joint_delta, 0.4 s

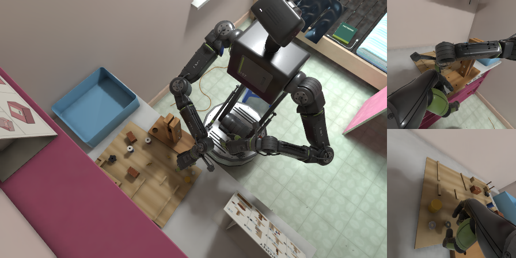R joints 69 5 -89 73 33 -85 96, 561 13 27, 0 0 -100, 92 -39 0, 16, tips 17 25 106, 17 69 107, 6 43 74, -10 40 66, -22 39 60. L joints 15 48 -24 136 65 -60 52, 349 75 162, -21 -68 -71, -96 29 1, 15, tips 15 -25 124, 15 -68 125, 7 -43 74, -10 -40 66, -21 -39 59. Torso joints 404. Base. Camera 738 213 1261, -27 -24 -93, -68 74 1

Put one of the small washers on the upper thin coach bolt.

R486496495485489514503499t500500500i500500500m500500500r500500500l500500500 L500500500500500500500499t500500500i500500500m500500500r500500500l500500499 B500500500
